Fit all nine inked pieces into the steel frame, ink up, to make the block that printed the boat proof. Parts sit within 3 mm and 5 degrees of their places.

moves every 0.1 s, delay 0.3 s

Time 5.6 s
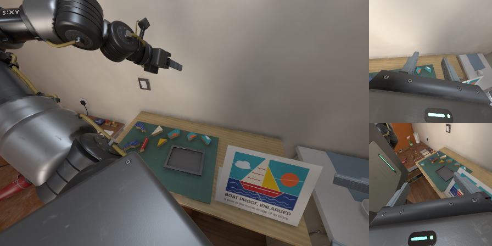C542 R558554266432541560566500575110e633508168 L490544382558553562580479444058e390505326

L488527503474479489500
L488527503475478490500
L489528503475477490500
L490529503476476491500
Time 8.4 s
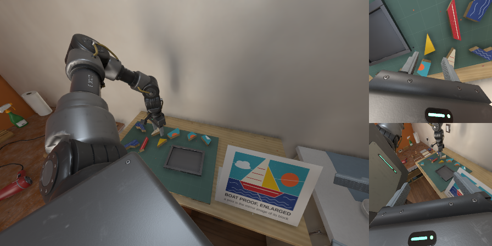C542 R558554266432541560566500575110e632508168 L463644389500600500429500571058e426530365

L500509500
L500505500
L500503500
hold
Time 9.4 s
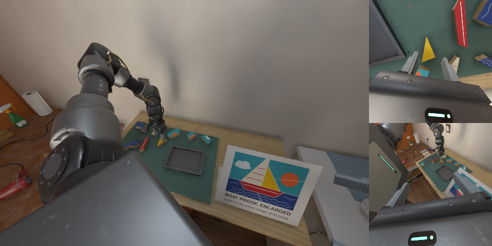C542 R558554266432541560566500575110e633508168 L463653390500600500428500569058e429535368

L503511502
L504516503
L504518503e516508506
L503517502e521501506
L501513501e530495507
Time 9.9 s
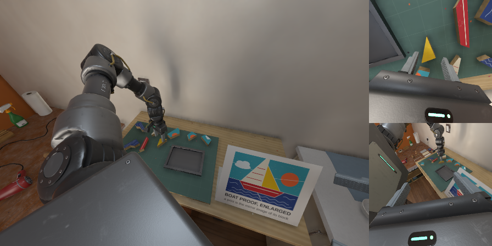C542 R558554266432541560566500575110e633508168 L464657390500600500428500570058e432537369

L500507500e531488505
L500503500e530488504
Le520492502
L500500500
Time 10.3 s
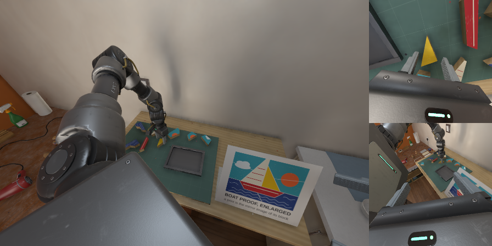C542 R558555266432541560566500575110e633508168 L464662391500600500428500570058e442536371

hold
hold
L499500500500500500460
L500500500500500500460
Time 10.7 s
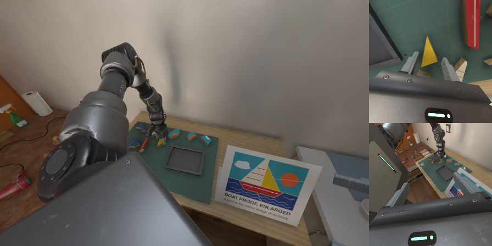C542 R558555266432541560566500575110e632508168 L464662391500600500428500570058e447534372

L500499499500500500460
L500499499500500500460
L500500500500500500461
hold
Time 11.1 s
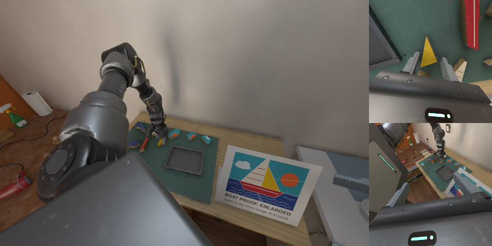C542 R558555266432541560566500575110e633508168 L464662391500600500428500570037e447534372

L500500500
hold
hold
L500496500
L500490500
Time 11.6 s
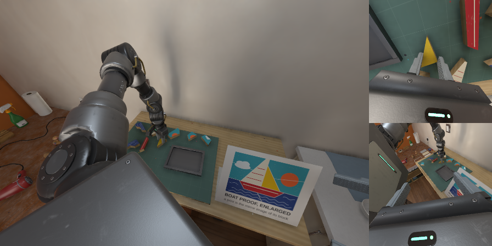C542 R558555266432541560566500575110e633508168 L464662391500600500428500570037e447534372

L500480499501500500500
L500471497502500500500
L500458495504500500500e485463488
L500448492507500500500e483455483
L500442490510500500500e481450478
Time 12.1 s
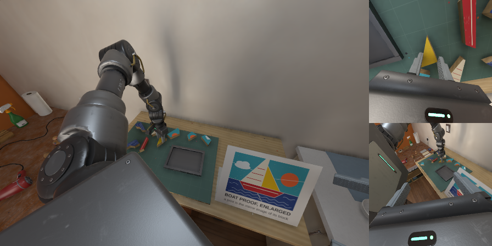C542 R558555266432541560566500575110e633508168 L464657391500600501428500569037e444529370

L499439487512500500500e481448474
L499438487512500500500e483448470
L499439487512500500500e486449468
L499442488512500500500e489452466
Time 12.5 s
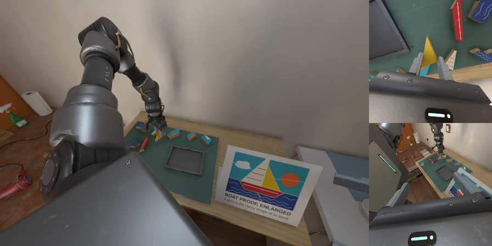C542 R558554266431541560566500575110e633508168 L464638388501599511428493569037e437511363

L499446488511500500500e486460466
L500455490509500500500e481473471
L500466493507500500500e479486478
L499481497e486494488
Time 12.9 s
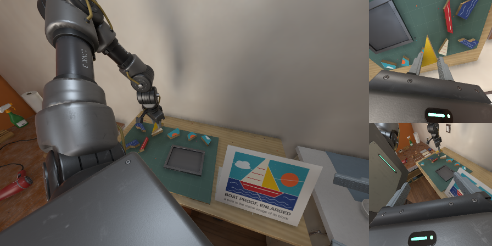C542 R558555266431541560566500575110e633509168 L464616383501596526428483567037e432493351

L499493500502500500500
hold
hold
hold
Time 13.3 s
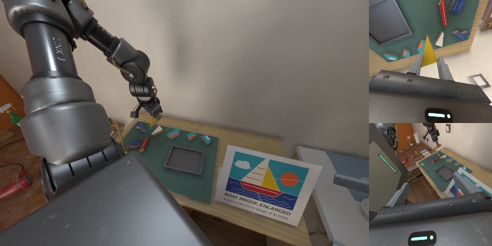C542 R558554266432541560566500575110e633508169 L463604381502594534428478566037e426489345

hold
L500499499
L500499499
hold
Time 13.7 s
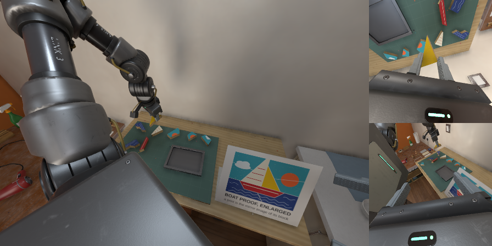C542 R558554266432541560566500575110e632508168 L463604381502594534428477566037e426489345

hold
hold
hold
hold
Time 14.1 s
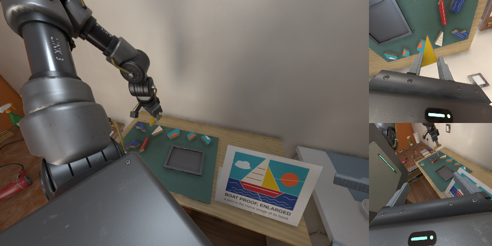C542 R558554266432541560566500575110e633508168 L464604380502594534428477566037e426489345

hold
L499500500
L496500500499501500500
L493501500
L489502499499502500500e484506497
L486504498499504500500e480509496
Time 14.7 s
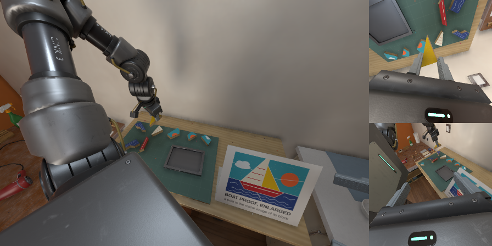C542 R558554266432541560566500575110e633508168 L463604380502594534428477566037e425489344

L484505498498505501500e475512495
L482508497497506501500e473515495
L482511495497508501500e471518495
L481515492497510501500e468522495
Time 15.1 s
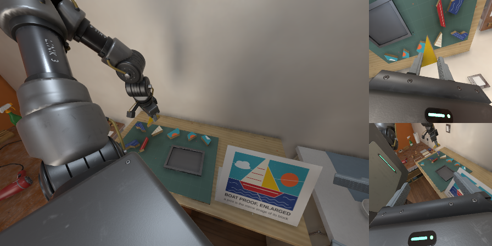C542 R558555266432541560566500575110e633509168 L459605380503594533431478569037e418493343

L482520489496513502500e467529496
L485526486495516502500e466537498
L490531482495520503500e469545502
L497535479495523503500e472552505
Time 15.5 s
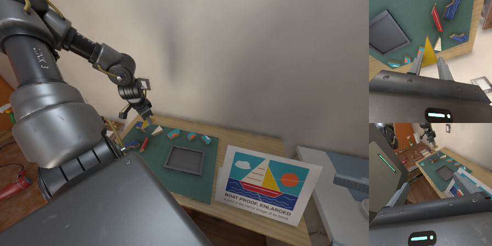C542 R558555266432541560566500575110e633509168 L452609378505596528439481577037e406501341

L505536477495526503500e476559508
L512535477495527504500e484562512
L518532478496527504500e495562516
L522529479497528504500e504560518
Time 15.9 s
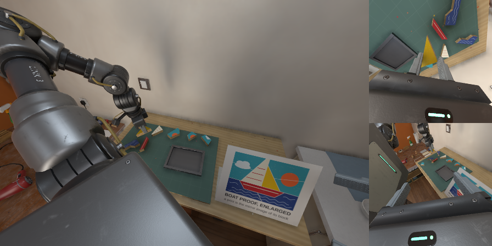C542 R558554266432541560566500575110e633508168 L449621371509598520462484591037e396519342

L525526480497529504500e509555519
L528523480498530504500e518550522
L530522480498531505500e526548524
L532520480498533505500e533543526
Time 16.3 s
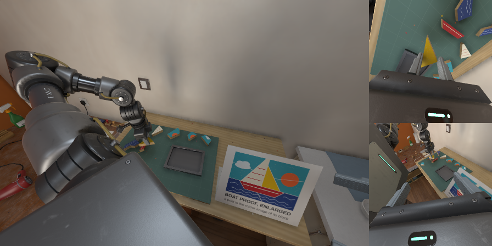C542 R558554266432541560566500575110e633508168 L456633363510599512498488599037e395542348

L534517482499535505500e542534527
L536514483500538506500e548527529
L537511484501542506500e554518529
L536508485501544506500e556509527
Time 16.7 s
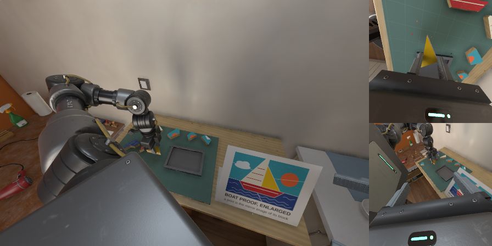C542 R558555266432541560566500575110e633509168 L467641356507600505538492592037e406558357

L536505488502546506500e560501525
L535501491503549506500e560492523
L532498495503550505500e556486517
L528495499504549504500e547478513
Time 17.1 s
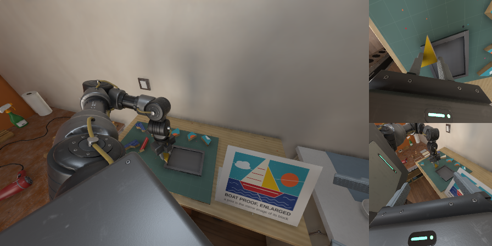C542 R558554266432541560566500575110e633508168 L482645349502600504586497552037e427562367

L523493503504545503500e537476508
L518491507504541502500e525475505
L514490509504536501500e514477504
L510490510504531501500e508479501
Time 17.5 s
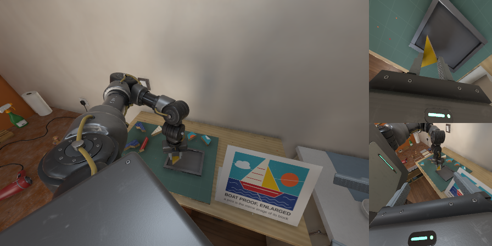C542 R558555266432541560566500575110e632508168 L492645348499600508600501497037e446555373

Re500501500 L508490510503527500500e503480500
L507490511503523500500e499483499
Re498504498 L505491511502520500500e495486499
L504489510502517500500e495487498
